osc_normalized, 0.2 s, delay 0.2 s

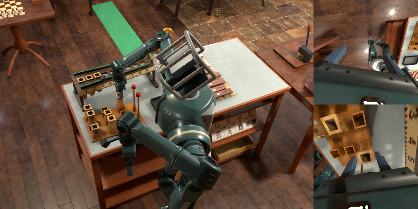R 338 -442 152, 0 0 -100, 31 -95 0, 56. L 292 296 511, 0 0 -100, 0 -100 0, 110. Base. Camera 283 1056 1577, -8 -70 -71, -100 9 2

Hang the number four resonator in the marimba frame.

[0.000, 0.000, -0.003, 0.000, 0.000, 0.000, 0.40, 0.000, 0.000, 0.000, 0.000, 0.000, 0.000, -1.00, 0.000, 0.000, 0.000]
